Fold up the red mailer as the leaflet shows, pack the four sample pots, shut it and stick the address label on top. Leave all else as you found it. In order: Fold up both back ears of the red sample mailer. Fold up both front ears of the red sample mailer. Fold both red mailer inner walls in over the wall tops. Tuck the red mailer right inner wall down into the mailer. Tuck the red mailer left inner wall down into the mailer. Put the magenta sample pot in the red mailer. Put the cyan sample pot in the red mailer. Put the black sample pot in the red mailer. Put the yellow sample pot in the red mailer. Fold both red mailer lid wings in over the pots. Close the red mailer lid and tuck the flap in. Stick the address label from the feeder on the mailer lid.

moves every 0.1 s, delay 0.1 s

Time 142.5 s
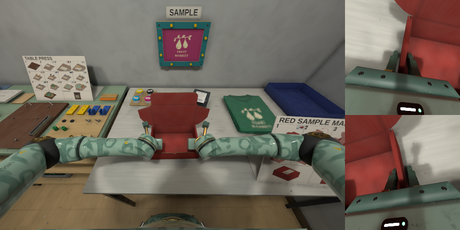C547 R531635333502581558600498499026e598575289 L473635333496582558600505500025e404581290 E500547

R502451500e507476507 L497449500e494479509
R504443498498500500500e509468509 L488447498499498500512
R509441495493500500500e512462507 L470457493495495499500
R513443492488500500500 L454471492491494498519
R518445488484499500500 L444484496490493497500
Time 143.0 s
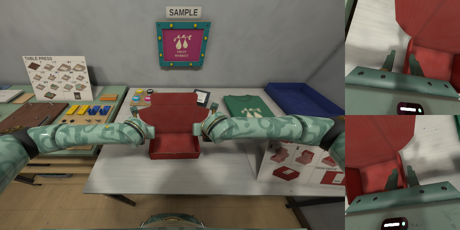C547 R534607332502586551600499499026e605558292 L461614331495585552600503505049e392568289 E500547

R520451487483499500500 L442493506490493497506
R517461490485500500500 L446496521492494498500
R511475493489500500500 L452497534494496499504
R505488497 L454497540495497499500
L455497541496497499505
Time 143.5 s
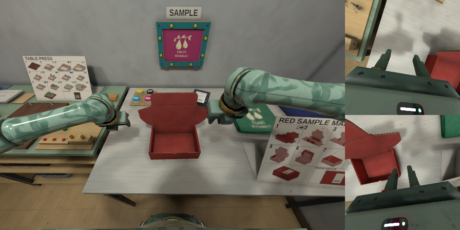C547 R541589327500595531600500500026e610543290 L433612344494592539599500513059e378560278 E500547

L455497541496496499500
L456497541496496500505
L457497541496497500500
L461497538497498499500
L469498529498498499500
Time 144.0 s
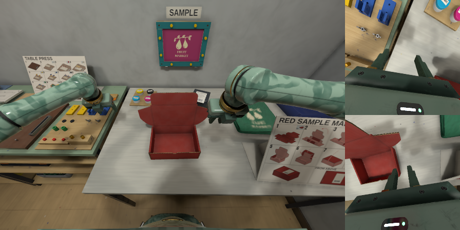C547 R541590327501595531600499500026e610543290 L408611368495595531598499519069e382558283 E500547

L479497520499498500500
L491499509
L499499502500500501503
hold
hold
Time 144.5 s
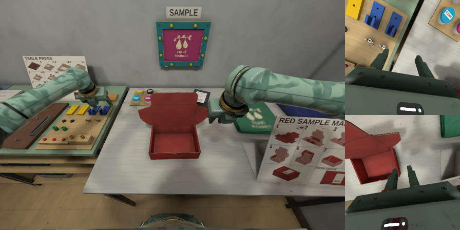C547 R541590327501595531600499500026e610543290 L404610372494595530598500520072e384558286 E500547

hold
hold
B501501497
B503505487
B506511472
R500500500 B510517456
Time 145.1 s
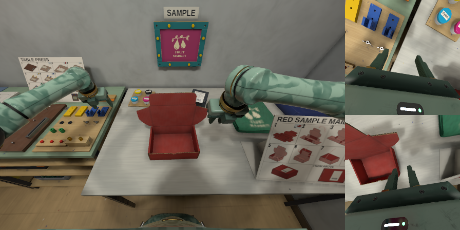C547 R541590327500595531600500500026e610543291 L404610372494595530598500520072e384558286 E500547

B513521443
B514524436
L500500500 B515525433
R500499499 B515525434
B514522441
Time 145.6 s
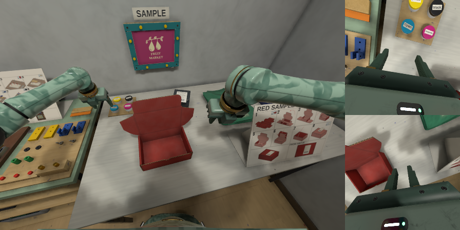C547 R541590327501595531600499500026e610543292 L404610372494595530598500520072e384558283 E500547

B511518454
B507513467
B503506484
hold
hold
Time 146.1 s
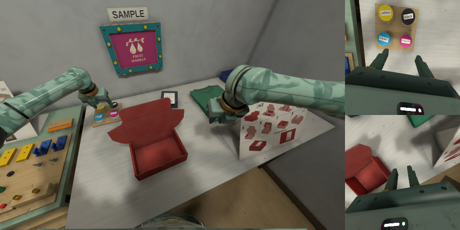C547 R541589327500595531600500500026e610543290 L404610372494595530598500520072e384558286 E500547

hold
hold
L500509506
L501518514
L502525520
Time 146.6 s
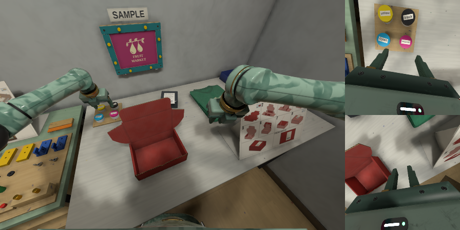C547 R541589327501595531600499500026e610543290 L404614375494595530598500521072e387560289 E500547

L501529522
L501532520
L501533517501501501500
L501536510
L500536503
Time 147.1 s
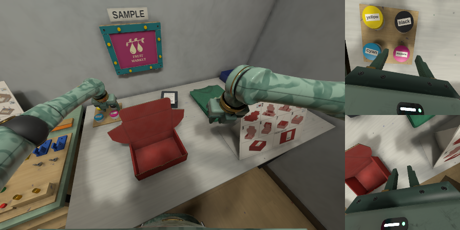C547 R541589327501595531600499500026e610543290 L405632384494595530598500520072e403566297 E500547

L500526500
L500515500501500500468
L500506500
L500502500
hold
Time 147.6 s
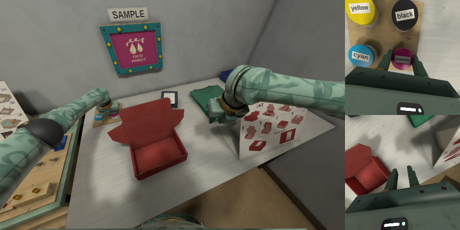C547 R541589327500595531600499500026e610543290 L405640384494595531598500520051e407570298 E500547

hold
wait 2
L500484499
L502465498
L510448492500499500500e472480492
L520441484e470477490
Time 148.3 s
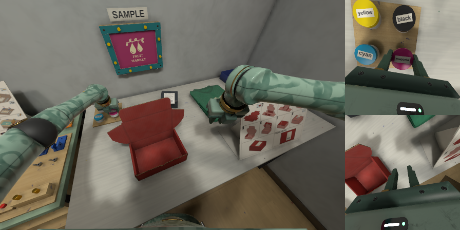C547 R541590327501595531600499500026e610543290 L406631384494595531598500520051e399565295 E500547

L529442477499499500500
L534445473499498499500
L536447471
L537448471499499500500
L537447471499498500500
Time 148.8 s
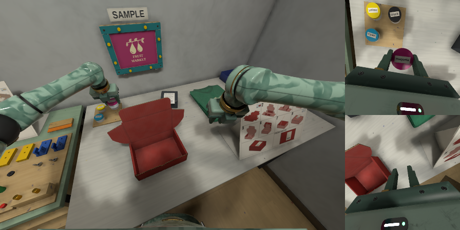C547 R541590327500595531600500500026e610543290 L422600370493595531597500522051e389554291 E500547

L537448471
L537447470499499499500
L537448470499498499500
L538449469499498500500
L540452468500498500500
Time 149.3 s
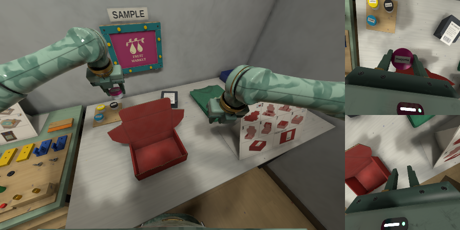C547 R541590327501595531600499500026e610543290 L442573354492595530597500525051e391536295 E500547

L543461462500498500500
L546472457499497500500
L548485453499497499500
L549498451500496499500
L547515456500496500500
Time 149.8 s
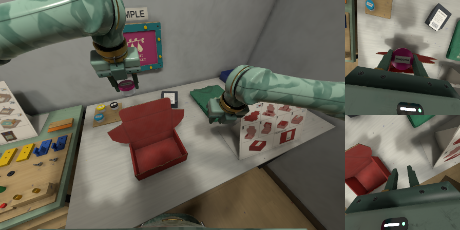C547 R541590327501595531600499500026e610543290 L466558332491595530595500530051e403516297 E500547

L543531465499496500500e537499516
L533549482499497499500e530523520
L521561499500498499500e519539518
L513567508500498499500e515548515
L511567511500498499500e512553511
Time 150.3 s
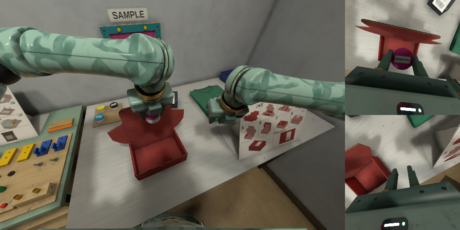C547 R541590327501595531600499500026e610543290 L484586322488595528593501537051e418529306 E500547

L510567512e512554507
L509564511501499500500e511553502
L507552509e509542499
L505536506501499499500
L504520503
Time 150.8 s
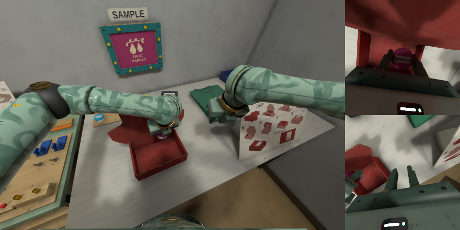C547 R541590327501595531600499500026e610543290 L488614327487595528592501539051e423552308 E500547

L502507501
hold
hold
L499511501
L499523502
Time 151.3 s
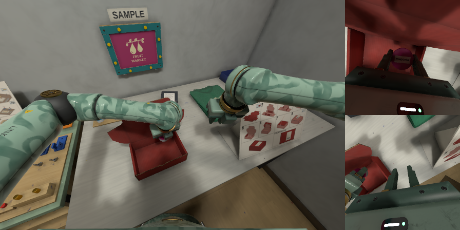C547 R541590327500595531600500500026e610543290 L488618328488595529592500540051e423555307 E500547

L499530502
L499534503
L499536503
L498534503
L499525501
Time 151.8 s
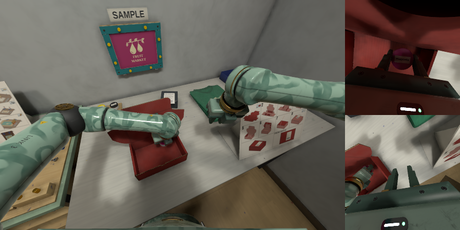C547 R541590327501595531600499500026e610543290 L488638330488595528592500540051e425567304 E500547

L500515500
L500508499
L500505499500500501511
hold
hold
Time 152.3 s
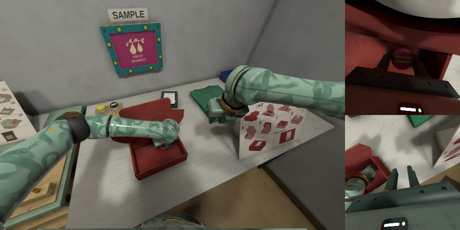C547 R541590327501595531600499500026e610543290 L488643330487595528592501540062e426570303 E500547

hold
hold
hold
hold
L500483500
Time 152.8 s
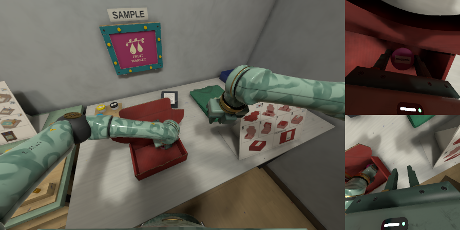C547 R541590327500595531600500500026e610543290 L488642330487595528592501540062e426570303 E500547

L500464500
L499448498
L497439496
L493435493500501500500
L488435487
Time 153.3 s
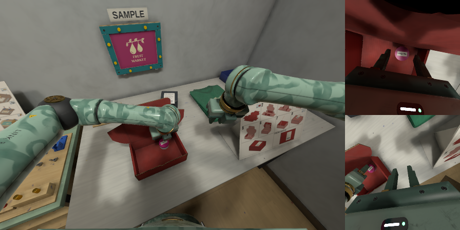C547 R541590327500595531600500500026e610543290 L485612328488595529592500538062e421553307 E500547

L482437482499501500500
L479439479499501500500
L477440478499502501500e475452489
L476441478499502501500e474457485
L470442484499502501500
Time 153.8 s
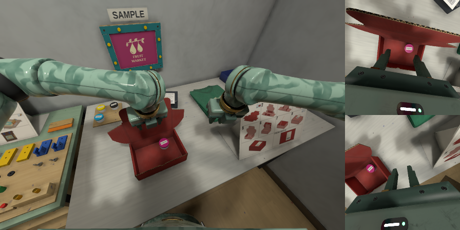C547 R541590327500595531600500500026e610543290 L473579317490595530594499535062e408527303 E500547

L464448493499502501503
L457462511499503500500
L452477528499504501500e461511477
L449490539498503501500
L450499544499503501500
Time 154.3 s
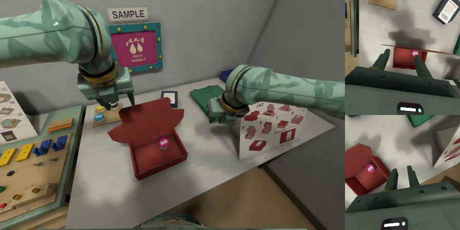C547 R541589327500595531600500500026e611543290 L449564330492595529596500529065e388524289 E500547

L451508543500503501500
L451517540500502501503
L452528536501502501500
L454536533501502501504
L456542530
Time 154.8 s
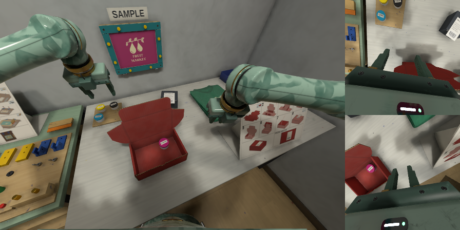C547 R541589327500595531600500500026e610543290 L426576349492595529597500525069e379539283 E500547

L457544527501501500500
L458545526501502500500
L458545526501502501500
L458545527
L458545527501501501503
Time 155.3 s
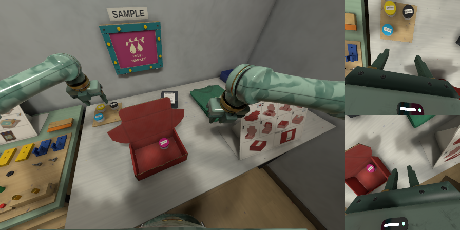C547 R541589327500595531600500500026e610543290 L403600364493595529597500522069e378552281 E500547

L459544526501502500500
L460543525501502500500
L468535520
L478524514501501501500
L488512508
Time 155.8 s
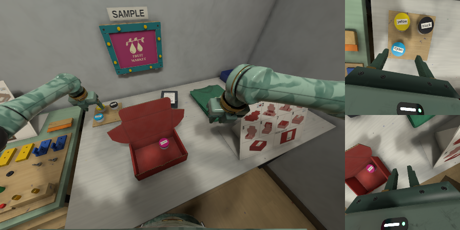C547 R541589327501595531600499500026e610543290 L385620376494595529598500520072e386560287 E500547

L496504503
L499501501
hold
hold
hold
hold
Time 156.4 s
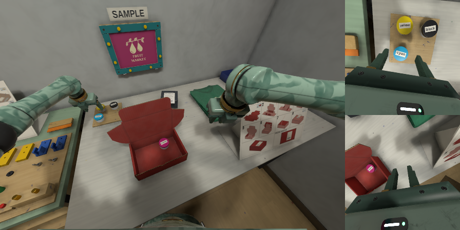C547 R541589327501595531600499500026e610543290 L384621377494595530598500520072e387561288 E500547

hold
L501499500
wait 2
L500499499
hold
L500501499
L500512500
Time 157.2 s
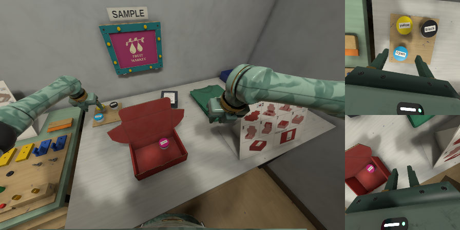C547 R541589327501595531600499500026e610543290 L384621377494595530598500520072e387561288 E500547

L500525500
L499536499
L499538499
L499528499
L500516499501500500468
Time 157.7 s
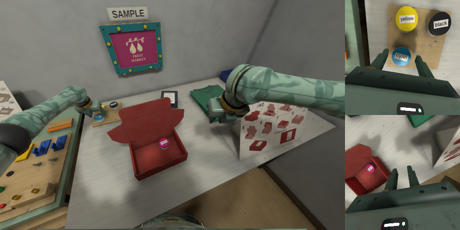C547 R541589327501595531600499500026e610543290 L384637377494595530598500520072e394568290 E500547

L500506500
hold
hold
hold
L500485499
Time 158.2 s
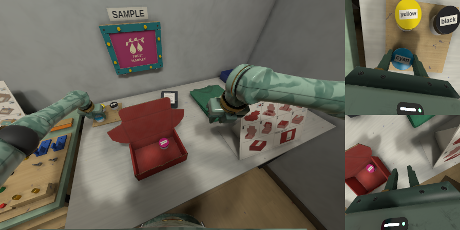C547 R541589327500595531600500500026e610543290 L383640377494595531598500520051e394569291 E500547

L502467498
L512452493e477479488
L523445486e475476485
L533446479e477479486
L539452476499499499500e482481488
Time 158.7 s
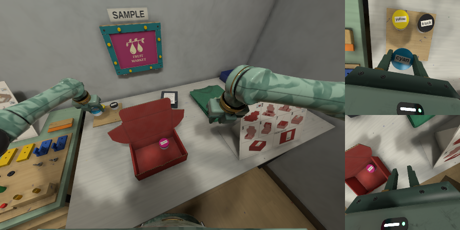C547 R541590327500595531600500500026e610543290 L395614370493595531598500520051e382560284 E500547

L542454475
L543454474
L544454474
L544455474
L543455474
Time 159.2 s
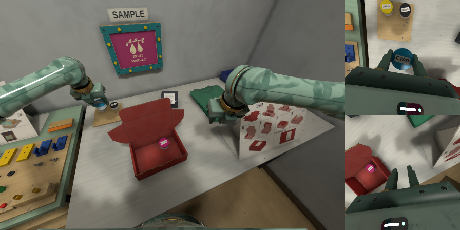C547 R541590327501595531600499500026e610543290 L418590356494595531598500521051e378550281 E500547

L543454474
L544454474500499500500
L544455473
L545456472
L545459469
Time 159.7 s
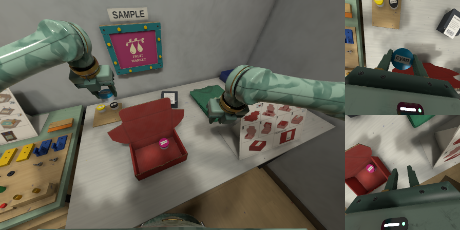C547 R541590327501595531600499500026e610543290 L439568343493595531598500521051e384534288 E500547

L545467462
L545478457
L545493454499499499500
L545507454
L542527465
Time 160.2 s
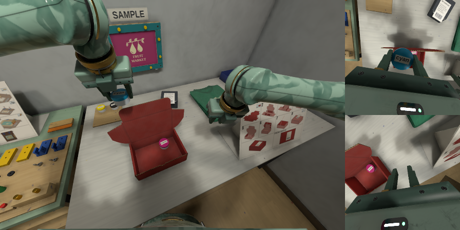C547 R541590327501595531600499500026e610543290 L463561321493595530597500522051e396517293 E500547

L538543478500500500500e533515525
L534554490e531532526
L531558498e531540523
L529560501
L528560501
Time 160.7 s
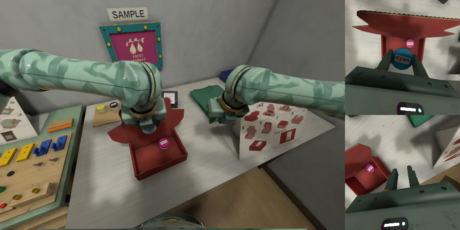C547 R541589327501595531600499500026e610543290 L482592315492595530597501523051e413532305 E500547

L527560500
L527559501501500499500e527548505
L522547501e522543500
L515532500
L508517499
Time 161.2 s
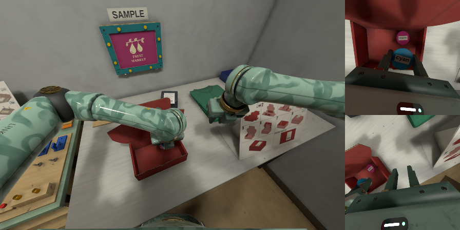C547 R541590327501595531600499500026e610543290 L494617316493595530597500523051e426554308 E500547

L503507499
hold
hold
hold
L500510499
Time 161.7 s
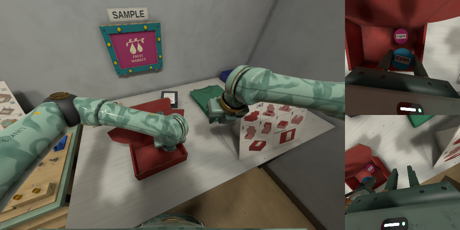C547 R541590327500595531600500500026e610543290 L494618316493595530597500523051e427556308 E500547

L499522499
L499530499500501501500
L499534498
L499536497
L499534497
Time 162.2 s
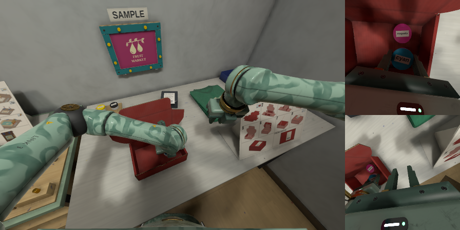C547 R541590327501595531600499500026e610543290 L494635316492595530597501523051e427567305 E500547

L500525498
L500515499
L500508499
L500506499500501500511
hold
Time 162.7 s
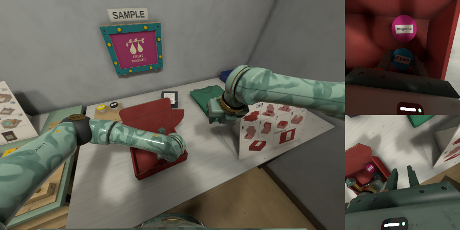C547 R541590327501595531600499500026e610543290 L494643315492595530598501522062e428572303 E500547

hold
hold
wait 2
L500500500
hold
hold
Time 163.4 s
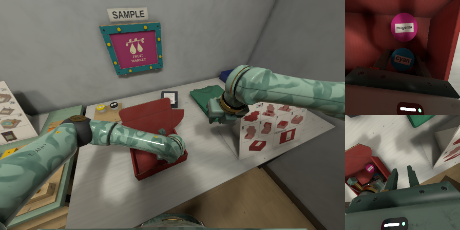C547 R541590327501595531600499500026e610543290 L494643316493595530598501522062e428573303 E500547

L500482500
L499462500
L497445500500499500500
L494434499
L484432498500499500500
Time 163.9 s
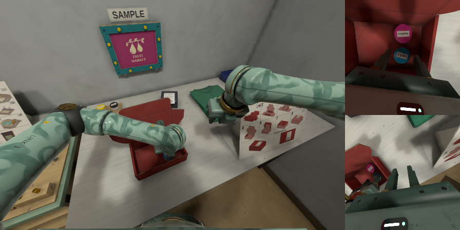C547 R541590327500595531600500500026e610543290 L493622315493595530597500523062e425558307 E500547

L474434498500499500500
L465438498499498500500e465451495
L460441497499497501500e461455488
L457441497e458456481
L457442497500498501500e458458475
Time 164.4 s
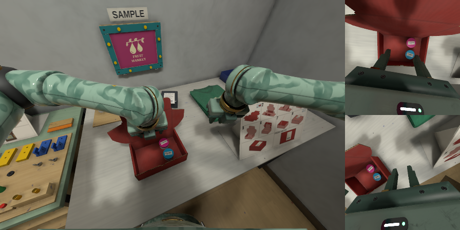C547 R541590327500595531600500500026e610543290 L471585314493595530597500525062e406533303 E500547

L455444498499497501500e458464470
L453448502499497501503e458472465
L448460512499496501500e458487464
L443474523499495501500e461503466
L441491533500495501500e467517472
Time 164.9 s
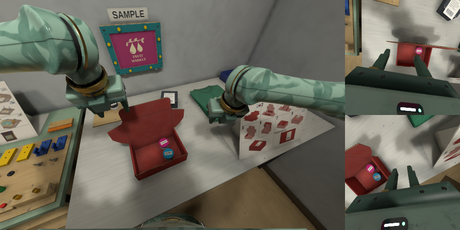C547 R541589327500595531600500500026e610543290 L447565319491595529595500531065e383523285 E500547

L441507538500495501503
L441517538500496501500
L441522535500497501500
L442524533501497501500
L441526532501498501500
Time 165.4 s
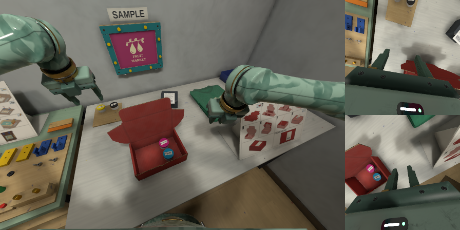C547 R541589327500595531600500500026e610543290 L413575341489595528593500538068e372536274 E500547

L441527531501499501500
L442527531501499501503
L441527531501498501500
L442527531501498501500
L442527531
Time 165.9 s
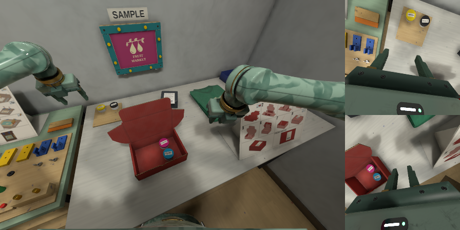C547 R541589327500595531600499500026e610543290 L382590359488595527592500540071e371544273 E500547

L444526530501499501500
L454521524
L468514516501499502500
L482506508
L493502503
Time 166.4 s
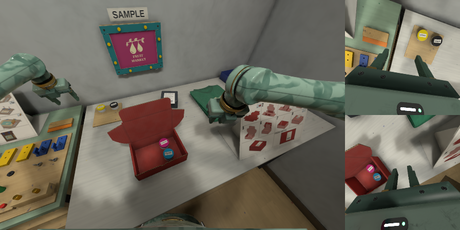C547 R541589327501595531600499500026e610543290 L364598369487595528591500541071e378549281 E500547

L498500501
hold
hold
hold
B500500498
B500500489
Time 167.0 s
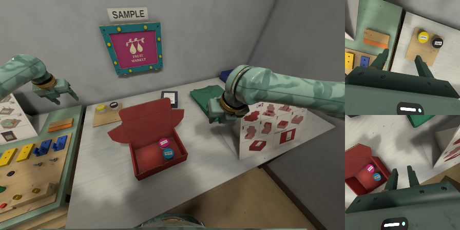C547 R541589327501595531600499500026e610543291 L364598369487595528591501541071e378549281 E500547

B500500472
B500500456
B500500447
B500500445
B500500451
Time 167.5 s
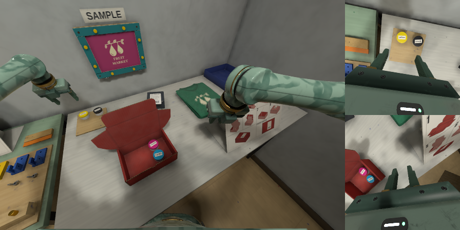C547 R541589327500595531600500500026e610543290 L364598369487595528591501541071e378549281 E500547

B500500464
B500500483
hold
hold
R500501500 L500502500
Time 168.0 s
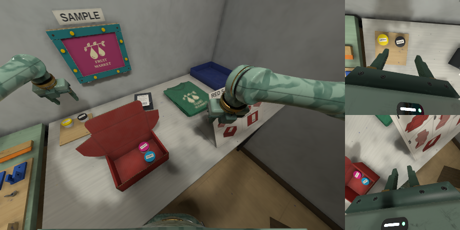C547 R541589327501595531600499500026e611543290 L364599369487595528591501541071e378549281 E500547

R501508500e501500501 L501508500e501514501
R500517500e501503503 L501516500499500500500e500526502
R500523500499500500500e502510505 L500524500e499533502
R500525500e502514505 L500527501e498533501
R500523500e502514505 L500523500e497530500
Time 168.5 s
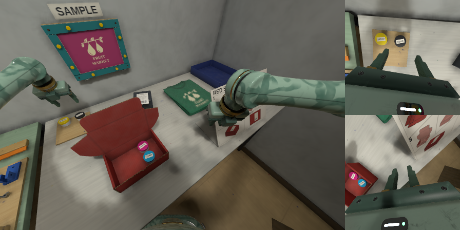C547 R541592324500595530600500500026e611538288 L364601366487595527591501541071e378553279 E500547

R500519499e501514505 L500519499e496527500
R501518499e502514505 L500519499e496526500
R500519499e502513505 L500518500e496527500
R500515499e501510505 L501514500e496526500
R500507499501500500500e501504503 L501506499501500500500e497519500
